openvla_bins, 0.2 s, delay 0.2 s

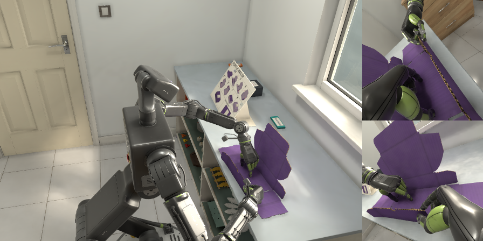R 308 311 1488, -29 -8 95, 95 -12 28, 0, tips 15 39 122, 17 55 123, 7 45 63, -10 43 56, -22 42 51. L 335 253 1633, 5 82 58, -32 -53 78, 46, tips 16 -5 124, 15 -88 125, 6 -43 74, -10 -41 66, -21 -40 59. Base. Camera 1905, 1 -83 -56

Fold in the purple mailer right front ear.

130 130 125 128 129 127 0 127 122 130 127 133 130 128 128 128 128 128 128 128 128 128 128 128 128 128 128 128 80 128 128 128 128 128 128 128 128 128 128 128 128 128 128 128 128 128 128
